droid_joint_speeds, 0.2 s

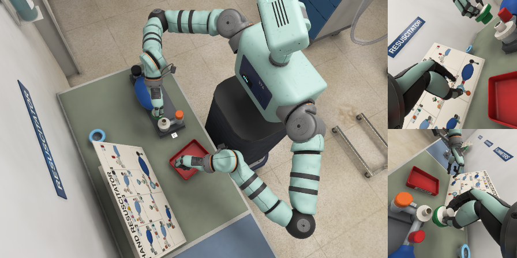R joints 58 55 -35 119 105 -85 18, 450 -102 178, 9 2 -100, 32 95 5, 15, tips 13 24 104, 20 52 105, 6 51 105. L joints 51 68 -53 137 40 -65 72, 464 127 137, 40 -11 -91, -74 55 -39, 13, tips 13 -22 105, 13 -57 105, 6 -37 62. Torso joints 236. Base. Camera 626 348 1156, -25 -30 -92, -88 47 8

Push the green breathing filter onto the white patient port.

[0.27, -0.15, -0.26, -0.11, 0.31, -0.19, 0.14, 1.00, 0.000, 0.000, 0.000, 0.000, 0.000, 0.000, 0.000, 0.000, 0.000, 0.00, 0.00, 0.00, 0.00, 0.00, -0.01, 0.00, 0.84, 0.000, 0.000, 0.000, 0.000, 0.000, 0.000, 0.000, 0.000, 0.000, 0.000, 0.000, 0.000, 0.00]
